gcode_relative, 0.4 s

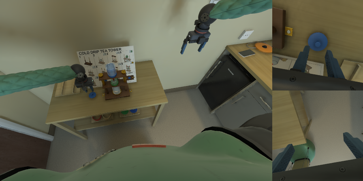R 662 -476 338, 0 0 -100, 0 -100 0, 110. L 668 241 82, -1 -1 -100, 1 100 -1, 36. Base. Camera 132 -15 807, 54 -11 -84, -19 -98 0

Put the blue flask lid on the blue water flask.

T2 G91 G1 X-0.1 Y1.6 Z-16.0 A0.0 B0.0 C0.2 S35.6
